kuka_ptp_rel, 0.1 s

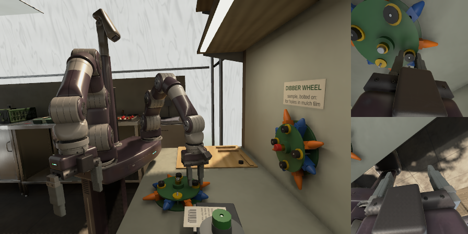R joints 52 -19 41 108 0 49 -52, 230 -402 147, 1 0 -100, 0 -100 0, 94. L joints -36 32 18 84 0 46 162, 424 -73 58, -1 0 -100, 80 60 -1, 32. Torso joints 612. Base. Camera 634 -662 403, -43 89 -15, 90 43 -4

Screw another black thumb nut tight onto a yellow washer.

L: PTP_REL {A1 0.05, A2 -0.07, A3 0.01, A4 0.06, A5 0.02, A6 0.01, A7 0.89}
L: GRIP(0.0)
